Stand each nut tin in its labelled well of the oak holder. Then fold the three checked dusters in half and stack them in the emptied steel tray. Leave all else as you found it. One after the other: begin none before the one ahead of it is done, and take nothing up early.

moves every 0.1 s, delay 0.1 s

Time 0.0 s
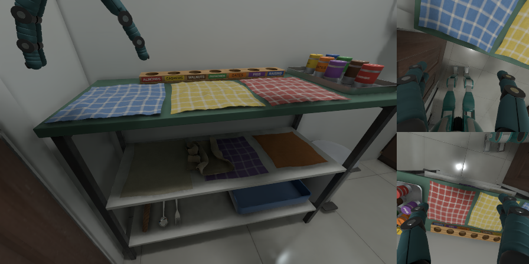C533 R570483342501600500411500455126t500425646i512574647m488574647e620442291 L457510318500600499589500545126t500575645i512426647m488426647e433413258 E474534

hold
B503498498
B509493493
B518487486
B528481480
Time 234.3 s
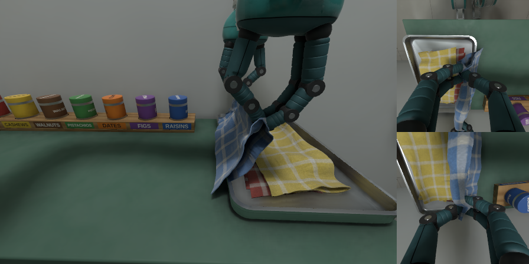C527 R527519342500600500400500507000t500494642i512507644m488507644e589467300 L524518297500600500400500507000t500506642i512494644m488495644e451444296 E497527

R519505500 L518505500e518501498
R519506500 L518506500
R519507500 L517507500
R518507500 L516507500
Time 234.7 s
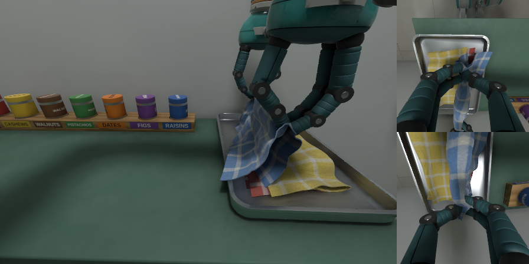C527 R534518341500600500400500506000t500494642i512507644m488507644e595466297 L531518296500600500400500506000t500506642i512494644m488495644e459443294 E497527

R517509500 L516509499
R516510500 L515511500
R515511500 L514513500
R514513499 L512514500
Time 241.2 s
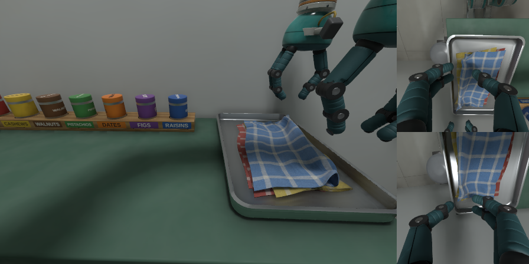C527 R555518341500600500400500506033t500475646i512525647m488525646e608464289 L552518295500600500400500506034t500526645i512475647m488475647e479447288 E497527

R502494499t500483500i500516500m500516500 L493494499t500517500i500483500m500483500
R505488497500499500500t500476500i500523500m500523500 L486489498t500524500i500476500m500476500
R507483495500498500500t500473500i500526500m500527500 L479484498t500526500i500473500m500473500
R509480493500498500500t500472500i500528500m500528500 L474481497500499500500t500524500i500473499m500474500
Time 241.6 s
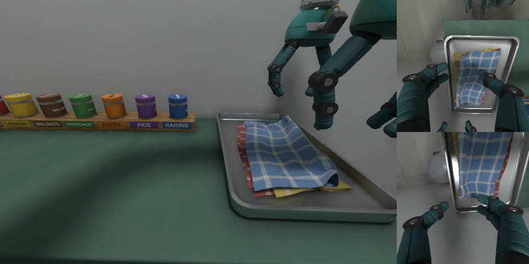C527 R556513339500600500400500505078t500451646i512547647m488547647e610462288 L546514294500600500400500506080t500549646i512452648m488452647e472444290 E497527

R509479491500498500500t500474499i500523500m500524500 L472479496t500525500i500477500m500475500
R510479490500498500500t500482499m500514500 L471479496t500516500e471482504
R510482488500498500500t500492499i500510499m500510499 L470482496i500490499m500490499e470484503
R511485486500497500500t500497499 L468486496500499500500t500505499e468488503
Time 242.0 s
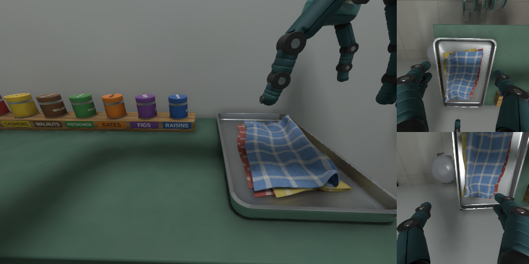C527 R560505336500600500400500502126t500426646i512569647m488570647e615458284 L535506293500600500400500505126t500572646i512429647m488428647e459437292 E497527

R511488483499497500500t500499500 L466490496t500503500e467490502
R511490480499497500500t500499500 L465491496499499501500t500502500i500499500
R511492479500497500500 L465493496
R512494478500497500500 L465495495
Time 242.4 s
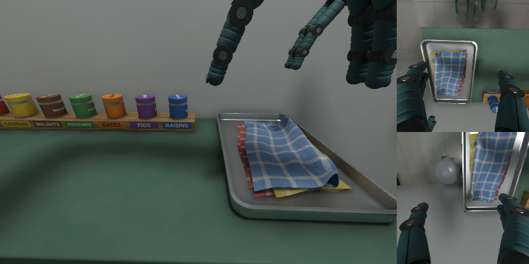C527 R565500328500600500400500497126t500424645i512574646m488574646e621454278 L520501291500600500400500504126t500576646i512426646m488426647e444433292 E497527

R512493478 L464495495500499500500
R512492478499498500500 L464495496
R511493478499497500500 L464495496e466495493
R512493478500497500500e512488478 L465495496500499501500e466493491
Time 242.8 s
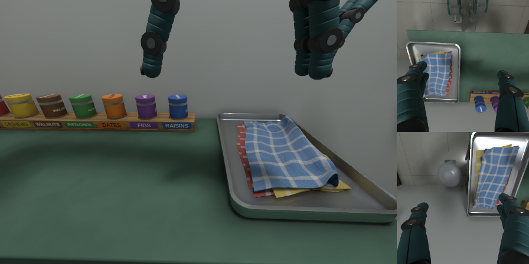C527 R571497317500600500400500493126t500425646i512574646m488574646e627451269 L502499289501600500400501503126t500576646i512426647m488426647e428432290 E497527

R512493478500497500500e511486477 L465494495e466495490
R511492479500497500500 L466494495e466498489
R510495480 L468496496499499500500e469501489
R508495485500498500500 L475497498e475500490
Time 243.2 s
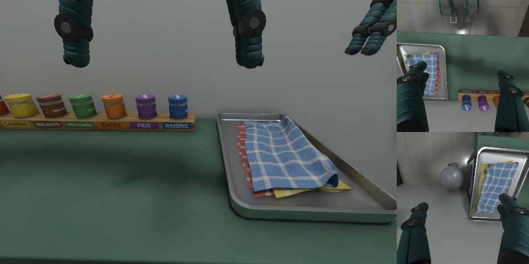C527 R576495309500600500401500489126t500425646i512574646m488574646e632445259 L489497287500600501400500502126t500576646i512426647m488426647e413431285 E497527

R506497490 L483498498e484499492
R504499494 L491499499e492499496
L497499500
hold
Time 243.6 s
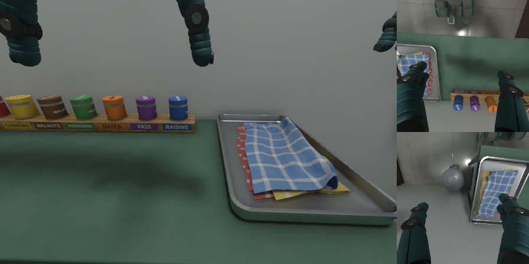C527 R578496305500600500401500489126t500425646i512574646m488574646e633446255 L483499287500600500400500502126t500576646i512426647m488426647e408433284 E497527

hold
L500500500
hold
hold
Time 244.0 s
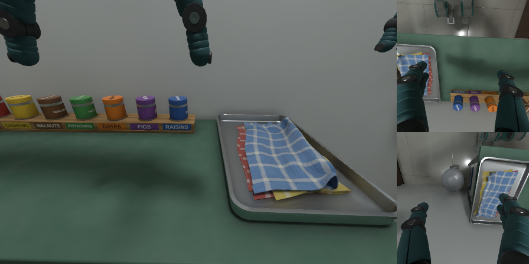C527 R578496305500600500401500489126t500425646i512574646m488574646e633446255 L483499287500600500400500502126t500576646i512426647m488426647e408433284 E497527

hold
hold
hold
hold
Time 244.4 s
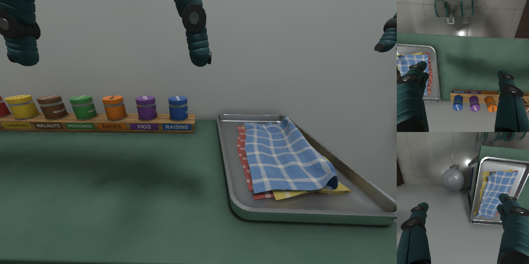C527 R578496305500600500401500489126t500425646i512574646m488574646e633446255 L483499287500600500400500502126t500576646i512426647m488426647e408433284 E497527

hold
hold
hold
hold
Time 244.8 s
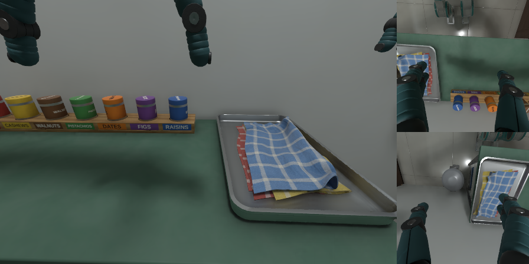C527 R578496305500600500401500489126t500425646i512574646m488574646e633446255 L483499287500600500400500502126t500576646i512426647m488426647e408433284 E497527

done
